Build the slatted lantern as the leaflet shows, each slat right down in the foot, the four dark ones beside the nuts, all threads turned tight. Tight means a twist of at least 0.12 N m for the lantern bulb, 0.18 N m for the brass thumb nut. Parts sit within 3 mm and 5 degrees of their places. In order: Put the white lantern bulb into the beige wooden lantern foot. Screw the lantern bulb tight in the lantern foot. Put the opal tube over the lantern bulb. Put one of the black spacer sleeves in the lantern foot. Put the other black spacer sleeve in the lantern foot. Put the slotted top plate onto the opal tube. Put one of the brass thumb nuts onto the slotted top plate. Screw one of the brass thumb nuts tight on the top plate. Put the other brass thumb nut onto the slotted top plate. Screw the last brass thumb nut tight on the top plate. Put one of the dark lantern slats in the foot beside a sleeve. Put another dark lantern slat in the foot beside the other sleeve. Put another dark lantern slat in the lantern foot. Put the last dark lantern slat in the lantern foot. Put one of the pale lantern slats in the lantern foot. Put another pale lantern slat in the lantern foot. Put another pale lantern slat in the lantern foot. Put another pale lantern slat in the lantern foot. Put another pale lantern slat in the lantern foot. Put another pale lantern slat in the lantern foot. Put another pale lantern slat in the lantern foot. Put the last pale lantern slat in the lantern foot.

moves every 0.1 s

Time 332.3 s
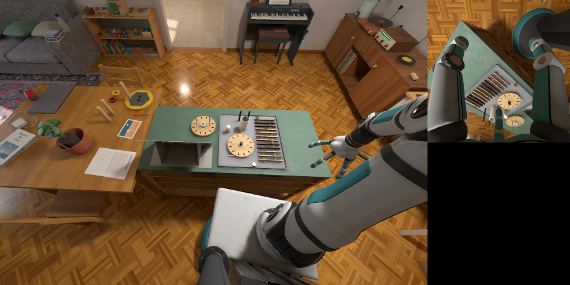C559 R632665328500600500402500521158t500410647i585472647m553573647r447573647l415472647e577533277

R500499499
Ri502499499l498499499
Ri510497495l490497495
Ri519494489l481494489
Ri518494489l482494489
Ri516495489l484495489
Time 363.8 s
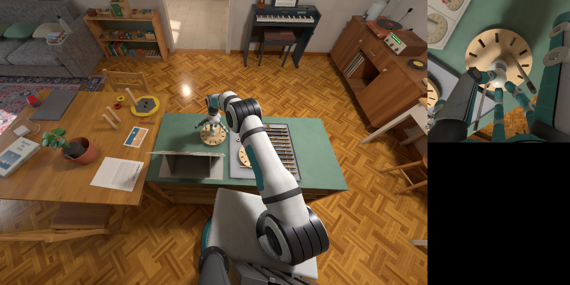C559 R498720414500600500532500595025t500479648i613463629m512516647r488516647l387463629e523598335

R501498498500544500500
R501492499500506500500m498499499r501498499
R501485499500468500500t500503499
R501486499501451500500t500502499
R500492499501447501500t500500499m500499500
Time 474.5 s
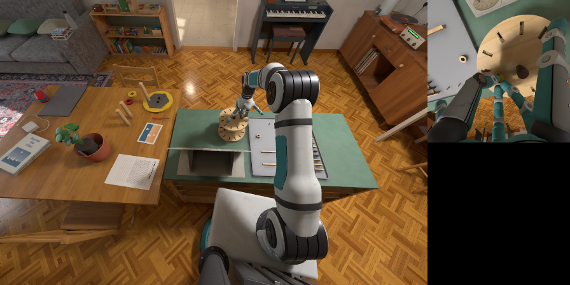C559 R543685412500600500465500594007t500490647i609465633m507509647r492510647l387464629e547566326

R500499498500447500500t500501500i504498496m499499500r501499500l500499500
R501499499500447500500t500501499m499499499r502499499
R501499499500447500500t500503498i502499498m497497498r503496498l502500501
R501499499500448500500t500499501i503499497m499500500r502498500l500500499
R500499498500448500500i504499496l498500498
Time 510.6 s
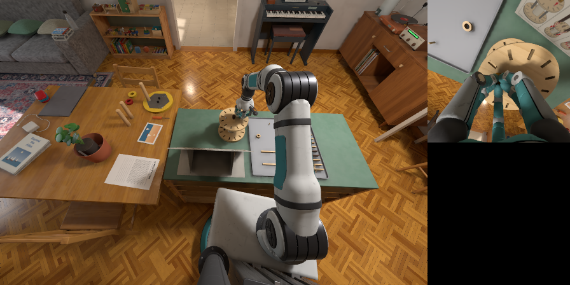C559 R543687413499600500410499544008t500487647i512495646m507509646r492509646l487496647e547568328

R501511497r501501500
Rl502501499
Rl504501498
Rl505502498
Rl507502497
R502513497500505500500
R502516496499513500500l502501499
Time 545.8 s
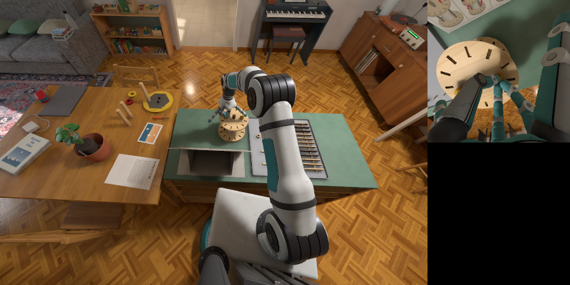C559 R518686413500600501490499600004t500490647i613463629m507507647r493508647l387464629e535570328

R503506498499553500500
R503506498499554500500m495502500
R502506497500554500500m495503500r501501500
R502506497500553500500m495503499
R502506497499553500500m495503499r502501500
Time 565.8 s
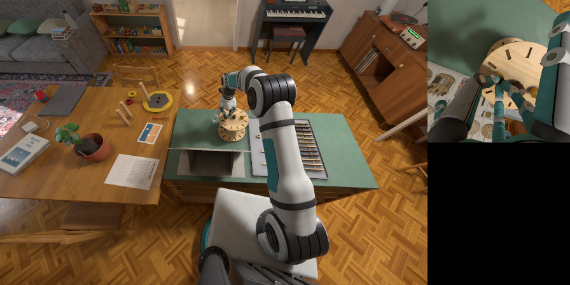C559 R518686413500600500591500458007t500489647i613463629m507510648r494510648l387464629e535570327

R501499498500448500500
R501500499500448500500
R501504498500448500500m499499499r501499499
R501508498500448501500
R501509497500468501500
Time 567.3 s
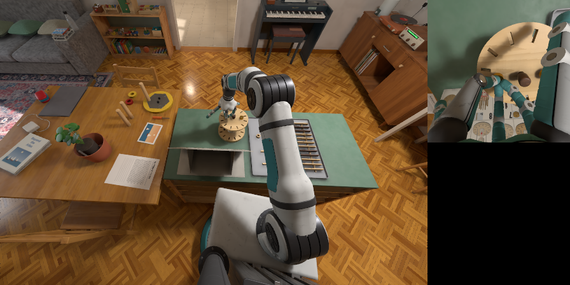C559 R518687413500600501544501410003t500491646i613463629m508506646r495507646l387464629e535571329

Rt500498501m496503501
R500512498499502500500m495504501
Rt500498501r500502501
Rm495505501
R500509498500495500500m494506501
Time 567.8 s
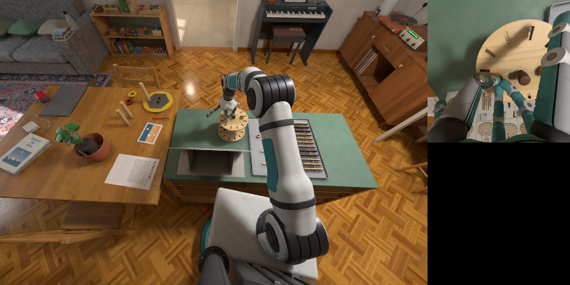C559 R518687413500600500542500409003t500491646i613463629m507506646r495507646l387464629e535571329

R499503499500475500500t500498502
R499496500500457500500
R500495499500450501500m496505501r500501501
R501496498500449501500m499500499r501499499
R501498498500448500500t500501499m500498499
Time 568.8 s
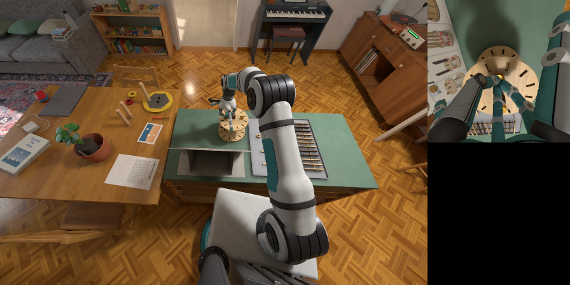C559 R518687413500600501586499551004t500491646i613463629m506508646r492507646l387464629e535570328

R501510497499530501500r503502500
R501510497499549500500
R500510497499553500500m498501501r502502501
R500510497499553500500
R501510497499553500500t500496502m496503502
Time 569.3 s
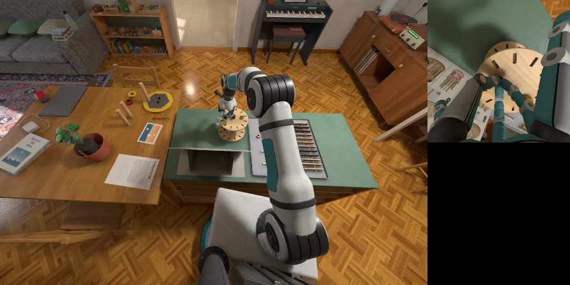C559 R518687413500600500594500466002t500492645i613463629m509504645r496508646l387464629e535571328

R500510496499553500500m496504502r499502502
R500511496500554500500m496505502
R500511495500552500500t500496502
R500511496499536501500m496507502r496500502
Rt500495503m496508503r495500503
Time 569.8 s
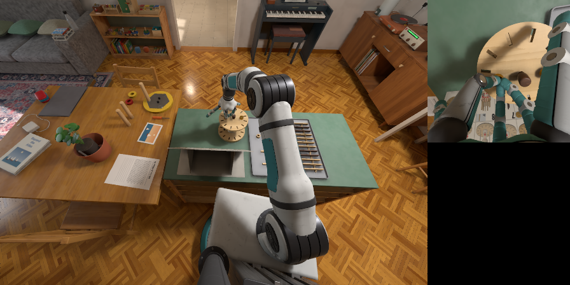C559 R518687414500600501542501409002t500491646i613463629m509502645r499509645l387464629e535571328

R500511496499504500500m494511503
Rm495510503r494500503
Rt500495503m495511503r493500503
R500511497m495512503r492500503
R500500496t500494503m498507502r491500503
R500488496m499504501r490500503
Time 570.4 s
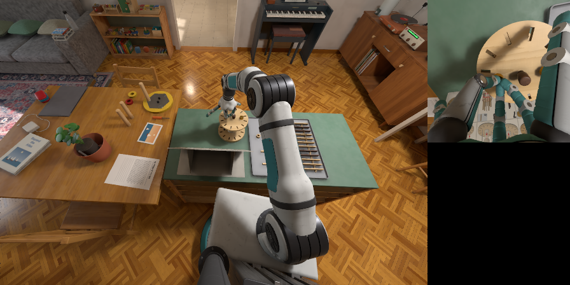C559 R518687413500600500541500409004t500490647i613463629m508507647r495508647l387464629e535570328

R500480498m499502500r494500501
R501478498t500502499r501500499
R502486497t500504498r504500498
Rm499500500
Rr503500499
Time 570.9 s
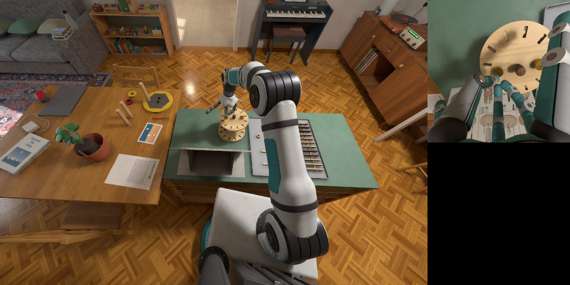C559 R519680412500600500540500409006t500489647i613463629m507508647r492508647l387464629e536566325

hold
Rt500498500i503499497m500501500r500501500l498499497
Ri500501500l504501503
Ri493503507l508502506
Ri493502507
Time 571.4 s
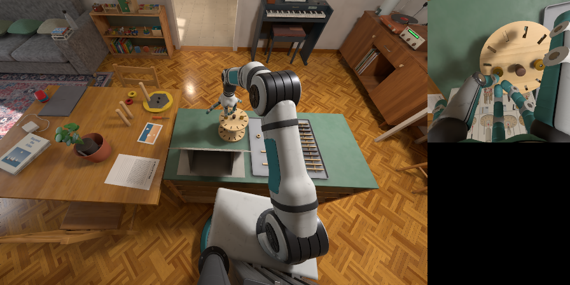C559 R519680412500600500540500408008t500488647i612464630m507509647r492509647l390464631e536566325

Ri492502506l508502506
Ri492502506l508502506
Ri492503506l508503505
Ri492503506l508503505
Ri492503505l508503505
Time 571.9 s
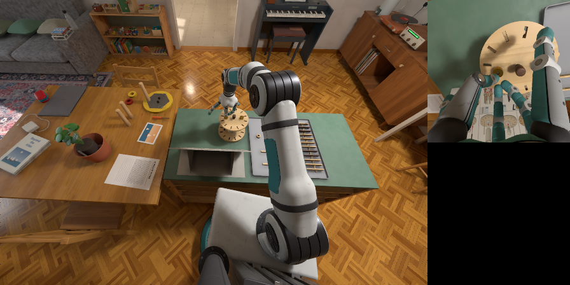C559 R519680412500600500540500408008t500488647i597469642m507509647r492509647l402468639e536566325

Ri492503505l509503505
Ri491503505l509503504
Ri491503504l509503504
Ri491503504l509503504
R500498499500499500500i491503504l509503503
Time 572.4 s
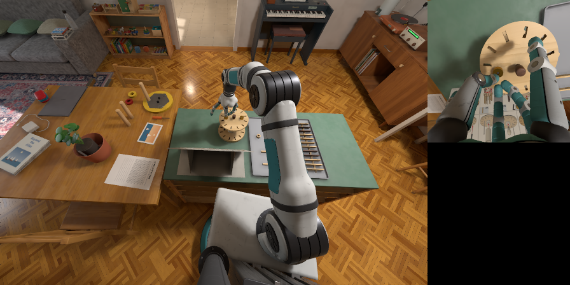C559 R519680412500600500540500408009t500488647i584473649m507509647r492509647l414472646e536566325

R500498500500488500500i491503503l509503503
R501498500500474500500i491503503l509503503
R501499500500467500500i491503503l509503502
R501499499500465500500i490503502l509503502
R501499499500464501500i490503502l509503502
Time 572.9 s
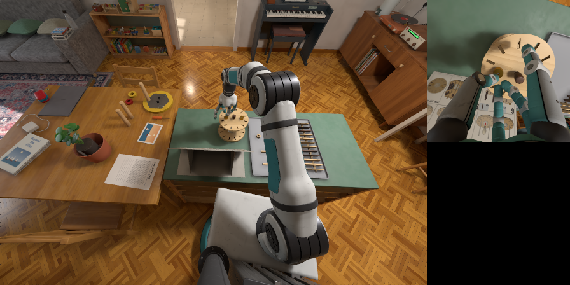C559 R518680412500600500576499435009t500488647i571477654m507509647r492509647l428477649e536566325

R501498499500464501500i490503502l509503502
R501499499501465500500i490503501l509503501
R500499498501465500500i490503501l509503501
R500499498500465500500i490503501l509503501
R501499499500465500500i490503500l508502501
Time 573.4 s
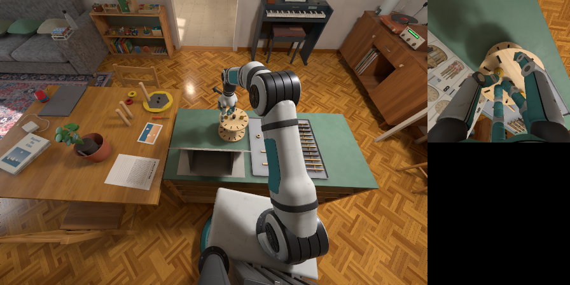C559 R518680412500600500600500497008t500488647i556482656m507509647r492509647l440481651e536566325

R501499499500465500500i490503500l507502501
R501499499500465500500i490503500l507502501
R501499499500465500500i491503499l507502500
R501499498500464500500i491503499l507503500
R501498498500464500500i491503499l507503500
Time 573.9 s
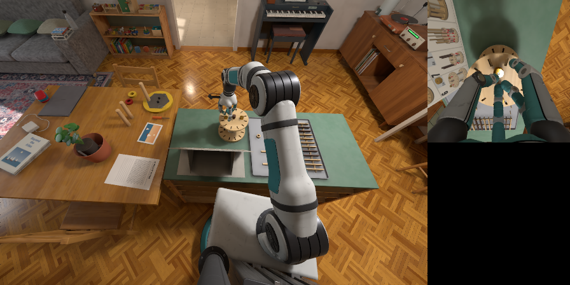C559 R518680412500600500581500559009t500487647i542486655m507509647r492509647l450484652e536566325

R501498499500465500500i491503499l506502500
R501499499500465500500i491503498l506502500
R501499499500465500500i491503498l506502500
R501499499500465500500i491503498l506502500
R501499498500465500500i491503497l506502500
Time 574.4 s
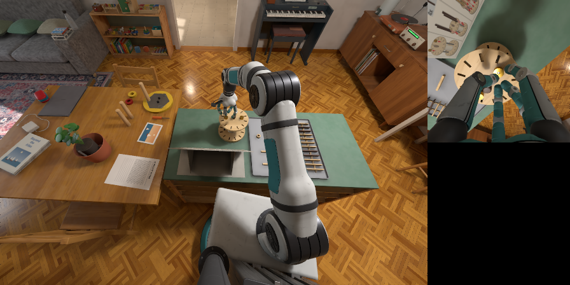C559 R518680413500600500527500596009t500487647i529490653m507509647r492509647l459487652e536566325

R500500498500465500500i491503497l506502500
R500500499500464500500i491503497l506502499
R501502499500464500500i492503497l507502499
R501503499500465500500i493503497l507502499
R501503499500465500500i493502497l506502499
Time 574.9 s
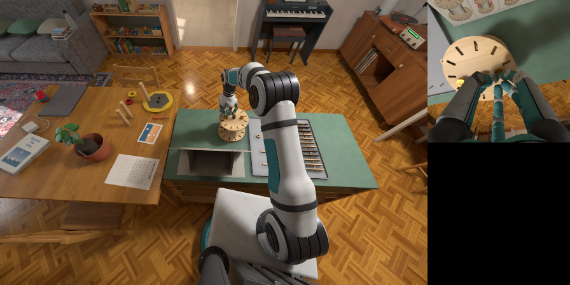C559 R518681412500600500462500592009t500487647i517495649m507509647r492509647l468490652e536567325

R501503499500465500500l506502499
R501503498500465500500l506502499
R501503498500465500500l506502499
R500503499500464500500l506502499
R500504499500465500500l506502499
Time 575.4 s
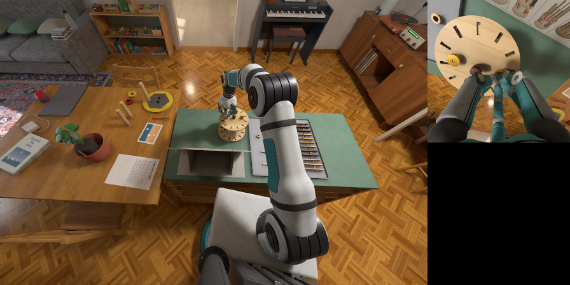C559 R518683413500600500413500549009t500487647i513495647m507510647r492509647l477493650e535568326

R501505499500477501500l506502498
R501507498500491501500l507502498
R501508498l507502498
R501508498l506502498
R501508498
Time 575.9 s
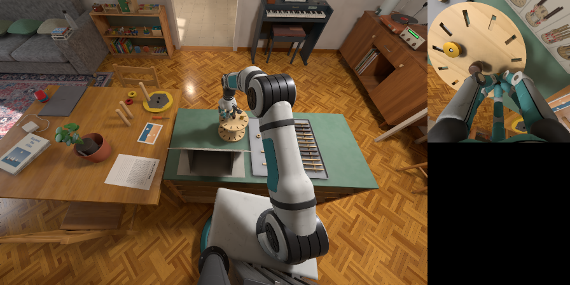C559 R518687412499600500404500529008t500487647i513495647m507509647r492509647l486495648e535570327

R502510497m500501500l503501499
R502511497i498502499m500501500r501502500
Rl505502498
Ri496503499l505503498
Rt500501500l503501499
Rt500501499
R502513496499506499500
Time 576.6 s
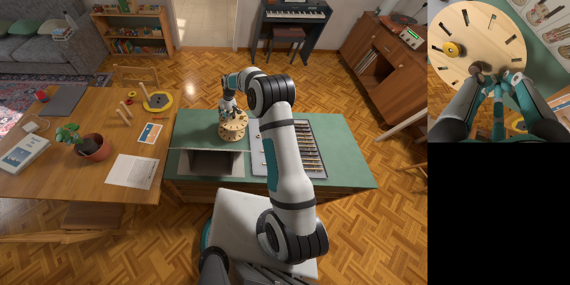C559 R518687413499600501404499529008t500488647i513496648m508509646r493509646l487496648e535570328

R502516495499515499500
R502519495499524500500
R502521495499532500500
R502523495499536500500
R502524495498537500500i499502500m499501501
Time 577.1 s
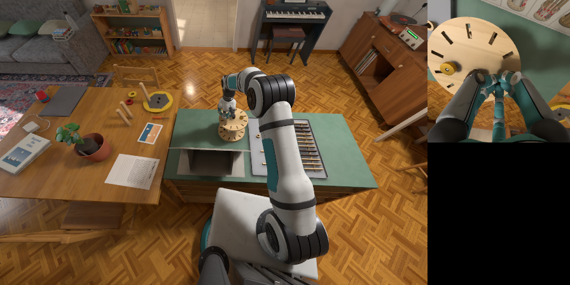C558 R518688414499600502427498569008t500488646i512494647m508508645r494510646l486499647e535570329

R502525496497538500500
R502526496497538500500
R502526495498538500500m499502501l502498500
R502526495498538500500t500501500
R502526495498538500500t500501501i500503500m499502501
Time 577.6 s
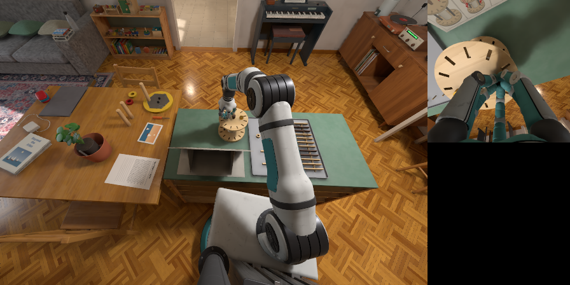C558 R518688414500600502487498599008t500487646i511491647m510505645r497512645l486502647e535571330

R502526495497538500500
R502526495497538500500t500501501
R502526496498538500500l502497500
R501526496498538500500r496499502
R501526497498538500500
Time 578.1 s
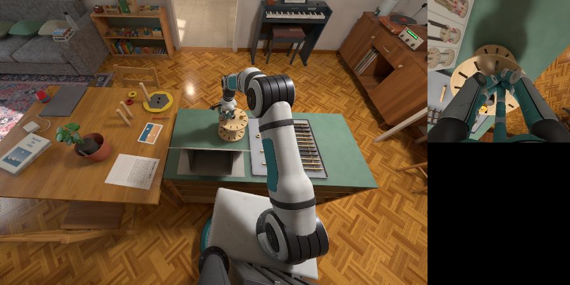C558 R518688414499600501552499585007t500490646i512490647m513504645r499511644l487502646e535571330

R501526497499538500500
R501526498499538499500
R501526498498539499500t500499501
R502526498498539500500r495498502l501498500
R502526499499538500500i499503500m498503501r495499502
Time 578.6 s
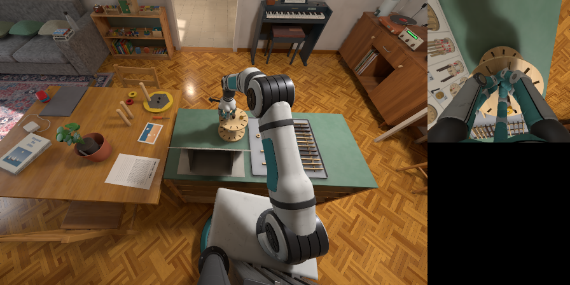C558 R518688414499600501594501533007t500491646i512489647m512502644r503512644l488500646e535571330

R503526499499538499500
R503525500498538499500
R504525500498538499500
R505525499498539499500r496499502
R506525499498539499500
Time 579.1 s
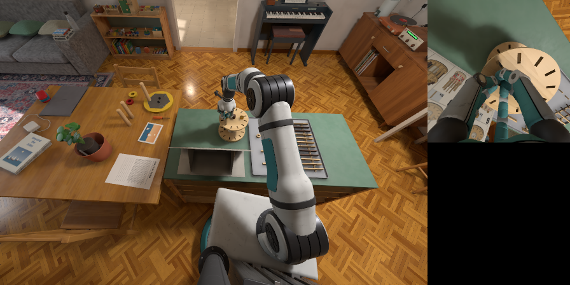C558 R517688414499600502594502466006t500492645i511487647m512501643r505512643l488499646e535571330

R507525499498538499500i500503500m499502501
R507526499498538499500
R508526498498537499500t500498502
R509525498498526499500
R509525497498512499500
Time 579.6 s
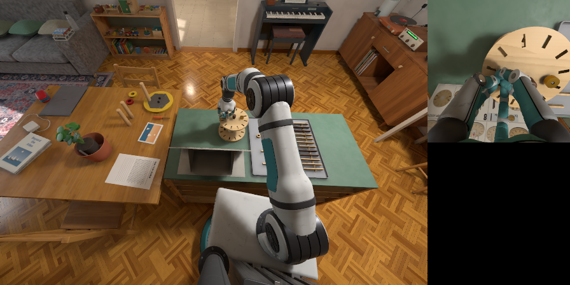C558 R517688414499600502558503418007t500491645i512486648m512500641r506512641l488499647e535571330

hold
hold
R509503497t500499501i500503500m500502501r497500502
R509484497t500500501i500501500m501500500r499500500l500499500
R508477497t500501499i500501500m500500499r503501498l500501500
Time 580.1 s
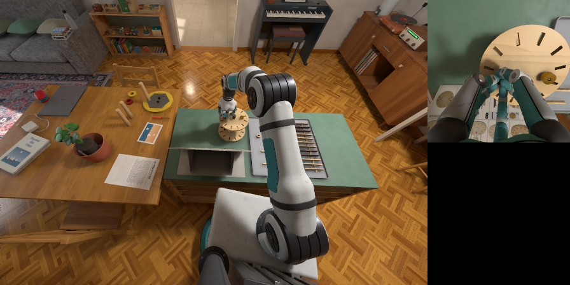C559 R519686412499600501556501417008t500489647i514486648m512501642r503512643l488498647e536568326

R503477497t500498499i521495505m500504501r498501500l476492507
R500487496t500493500i556485504m503509503r493505503l442480506
Ri573483496m503509504l426474498
Rt500495501i561487490m498510504r490501503l431476485
Ri545491482r491499502l456484483
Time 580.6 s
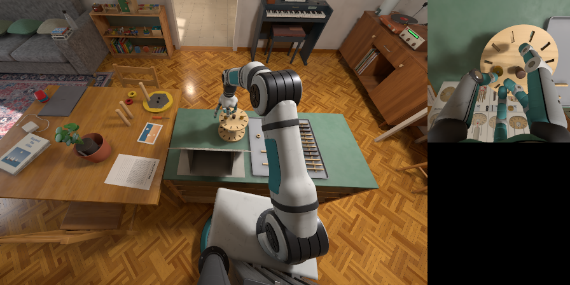C559 R519680411500600500555501417018t500483646i579471650m514509645r497516645l420475650e536565325

Ri527494485m496505501l476491486
Ri517496490l487495492
R507496496500497500500t500501500i515496489m499500500r499499500l487495489
R518491493500492500500t500505497i508498494m497497498r502497498l491497493
R534489488500485501500t500502500i506498495m499500500r500499500l493498494
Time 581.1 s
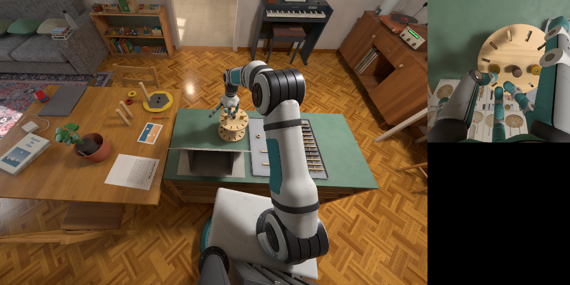C559 R522679410500600500560500420017t500484646i610464632m510513646r490514646l390464632e538563323

R550492483501478502500t500502499m499499499r501499499
R559495480501473502500t500506497i499500501m497496497r503496497l502501501
R563498479501471501500t500500501i501500499m500500501r499500501l499500499
R563499478501470501500t500500501m500500501r499500500
R564499478501470501500t500503498i499500500m498497499r502497499l498499498
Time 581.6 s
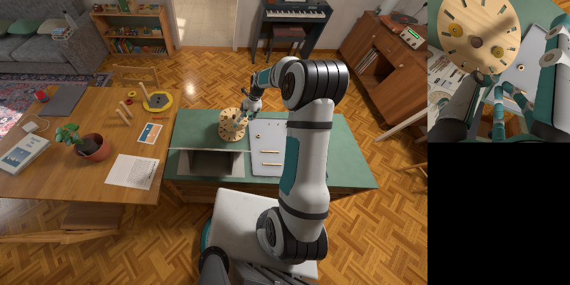C559 R552676400496600501590504457012t500487646i611464631m508512646r491512645l390465632e552554317

R564499478501470501500t500498501i502499498m500500501r500500501l496499496
R564500478502470501500i503499497l496499496
R564499478502470501500i503499497l496499496
R564499478502470501500i503499497
R564499478502470501500
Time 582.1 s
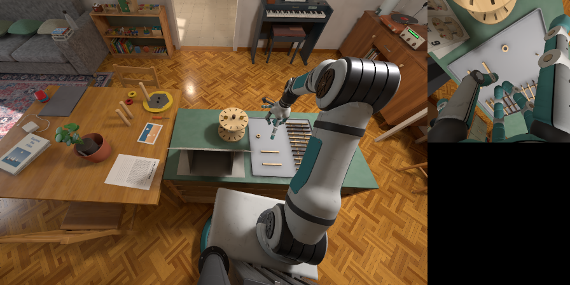C559 R586676389493600502599507512013t500485647i610464632m508512647r491512646l390465632e568550311

R564499478503470501500
R563500479503471500500
R563502479503471500500
R561507479503471500500
R559514479503472501500
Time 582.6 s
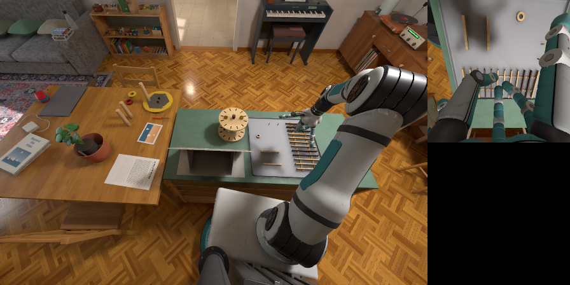C559 R620678378489599503578506563013t500485647i611464630m508512647r491512646l390465632e584553307

R556523480503473500500
R554531481503474500500
R553535482504475500500
R552536482504475500500
R551536482504475500500
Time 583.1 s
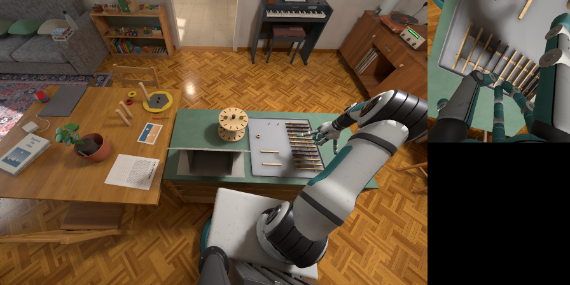C559 R650694368486599503539502592013t500485647i611464630m508512647r491512646l390465632e602570307

R550536483504476500500
R543535485504480499500
R532533488503485499500
R519526492502490499500
R507518497501495499500
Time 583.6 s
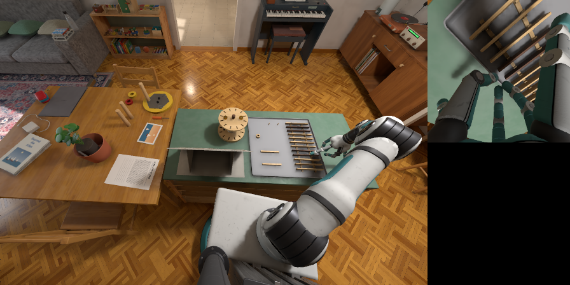C559 R670712361484599504506497600013t500485647i611464630m508512647r491512646l390465632e615591306

R500509499
R499503500
R499500500
hold
hold
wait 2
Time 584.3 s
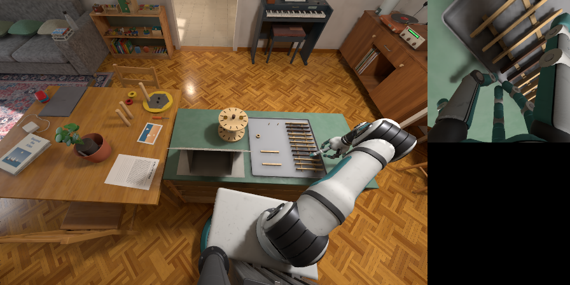C559 R670715361485599504505497600013t500485647i611464630m508512647r491512646l390465632e616593306

R497498500
hold
hold
hold
R495503499
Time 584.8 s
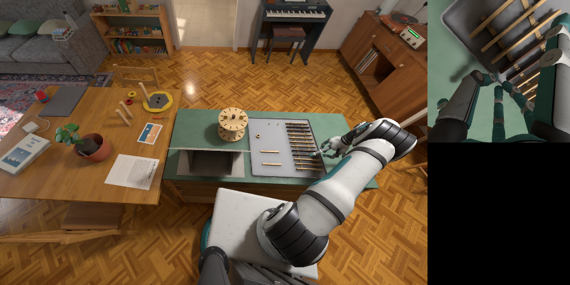C559 R670715361485599504505497600013t500485647i611464630m508512647r491512646l390465632e616593306

R491507500
R488511501
R488513501500499500500
R490513500
R494511500
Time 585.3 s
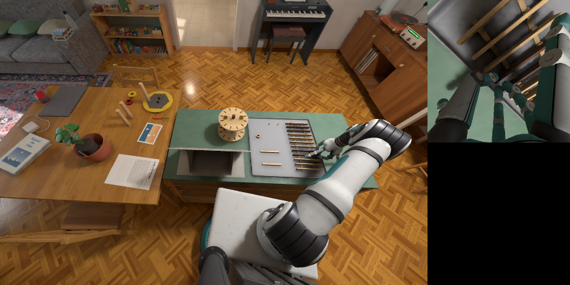C559 R665721361484599504504497600013t500485647i611464630m508512647r491512646l390465632e615594308

R497508500
R499506500
R500504499
R499502499
R499500499
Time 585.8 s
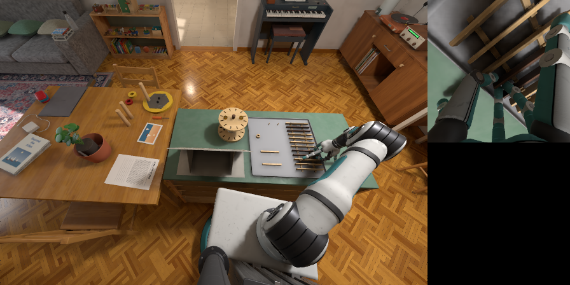C559 R664725362484599504504497600013t500485647i611464630m508512647r491512646l390465632e615597309

hold
hold
Rt500504500m498497500r502498500l498499497
Rt500505500m497496500r503497500
Rt500506500m497496500r503496500
Rt500506500m497495500r503496500
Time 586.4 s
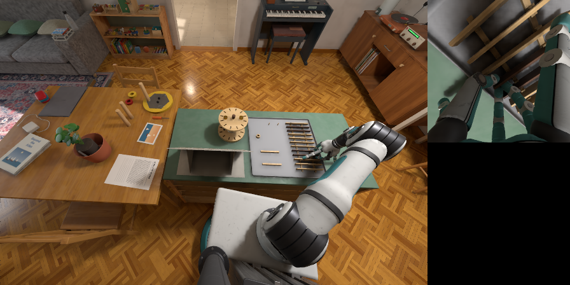C559 R664725362484599504504497600007t500489647i611464630m507509647r493510647l391465633e615597309

Rt500501499m499499499r503496499
Rt500504497i501500499m497497497r502498498
Rt500509494i499500501m495493494r505494495l498499498
Rt500514492i496501503m492490493r507491493l501500501
R499496499t500514492i494502505m492489493r508490493l504501503
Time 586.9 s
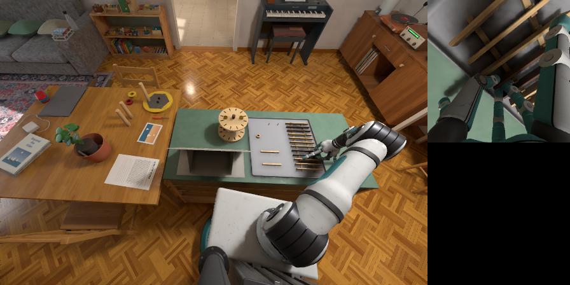C559 R664725362484599504504497600004t500491646i610464632m506508647r494508646l392465634e615597309

R498491499i493502505l505502504
R495482502i494502505m492489492l506502504
R489474506500500499500i494502504l506502504
R479471513i494502504l506502504
R467473523500500498500i494502504r507491493l507502504
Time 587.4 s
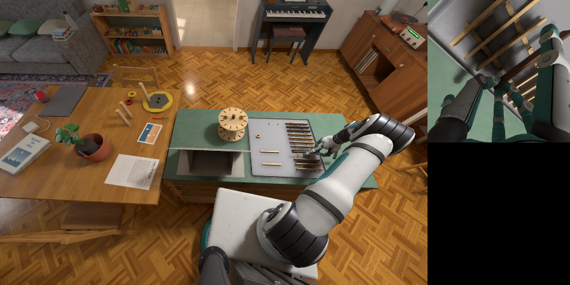C559 R660715365485599504505497600003t500491647i600467639m506508647r494508646l400468640e611588309

R457478531499499497500i494502504l506502504
R451483536499499497500i494502504l505502503
R449486538499500497500i496502502l504501502
R448487538499500497500
R448487538499500497500
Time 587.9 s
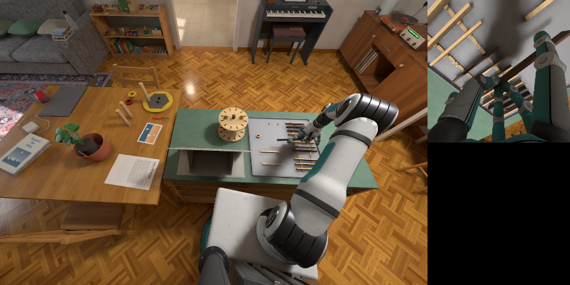C559 R635706384492600502504498600003t500491647i593470644m506508647r494508646l408470644e595578318

R448488537499499497500i498501501l502501501
R448488538500499497500
R448487538500500497500i497501501l502501501
R449488535499500497500
R449490529499499497500
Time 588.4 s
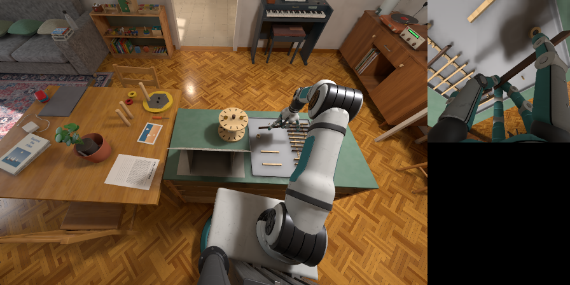C559 R607700405498600500503500600003t500491647i590471645m506508647r494508646l410471645e579578327

R452490520
R458486511
R468476504
R478463501
R484455499500500500500
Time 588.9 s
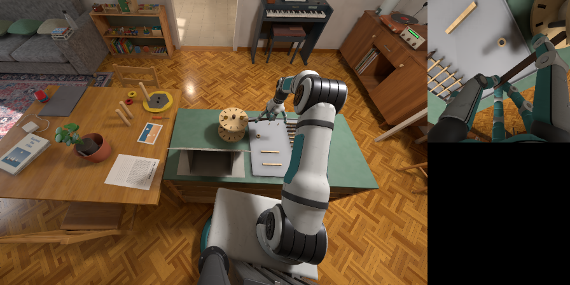C559 R587690411500600500502500600003t500491647i590471645m506508647r494508646l410471645e568571327

R484452499
R479453499
R472457500
R466463500
R461471500
